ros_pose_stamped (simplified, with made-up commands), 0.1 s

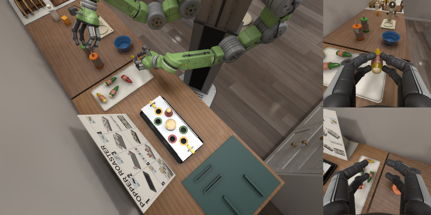R 462 -483 1136, 71 -1 -71, -2 -100 0, 40, tips 18 -27 146, 18 28 146, -18 28 147, -18 -28 146. L 334 -297 994, -15 -85 -51, -98 18 1, 6, tips 18 13 143, 18 -10 142, -18 -20 146, -18 20 146. Base. Camera 769 95 1674, -32 -20 -93, -46 89 -3
right_pose: {position: {x: 0.4624, y: -0.4830, z: 1.1361}, orientation: {x: 0.924, y: -0.011, z: 0.381, w: 0.002}}
right_gripper: {position: 0.0395}
right_thumb: {thumb_x: 0.0184, thumb_y: -0.0275, thumb_z: 0.1463}
right_index: {index_x: 0.0184, index_y: 0.0280, index_z: 0.1465}
right_middle: {middle_x: -0.0184, middle_y: 0.0281, middle_z: 0.1465}
right_ring: {ring_x: -0.0184, ring_y: -0.0277, ring_z: 0.1465}
left_pose: {position: {x: 0.3345, y: -0.2975, z: 0.9940}, orientation: {x: 0.558, y: -0.665, z: 0.317, w: 0.382}}
left_gripper: {position: 0.0062}
left_thumb: {thumb_x: 0.0184, thumb_y: 0.0125, thumb_z: 0.1434}
left_index: {index_x: 0.0184, index_y: -0.0097, index_z: 0.1423}
left_middle: {middle_x: -0.0184, middle_y: -0.0202, middle_z: 0.1460}
left_ring: {ring_x: -0.0184, ring_y: 0.0196, ring_z: 0.1460}
base: {forward: 0.0000, left: 0.0000, turn_left: 0.000}

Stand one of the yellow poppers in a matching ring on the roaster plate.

right_pose: {position: {x: 0.4623, y: -0.4827, z: 1.1364}, orientation: {x: 0.924, y: -0.011, z: 0.381, w: 0.002}}
right_gripper: {position: 0.0398}
right_thumb: {thumb_x: 0.0184, thumb_y: -0.0277, thumb_z: 0.1463}
right_index: {index_x: 0.0184, index_y: 0.0283, index_z: 0.1466}
right_middle: {middle_x: -0.0184, middle_y: 0.0283, middle_z: 0.1466}
right_ring: {ring_x: -0.0184, ring_y: -0.0280, ring_z: 0.1465}
left_pose: {position: {x: 0.3526, y: -0.2721, z: 1.0337}, orientation: {x: 0.595, y: -0.650, z: 0.311, w: 0.356}}
left_gripper: {position: 0.0059}
left_thumb: {thumb_x: 0.0184, thumb_y: 0.0123, thumb_z: 0.1434}
left_index: {index_x: 0.0184, index_y: -0.0094, index_z: 0.1422}
left_middle: {middle_x: -0.0184, middle_y: -0.0086, middle_z: 0.1423}
left_ring: {ring_x: -0.0184, ring_y: 0.0082, ring_z: 0.1425}
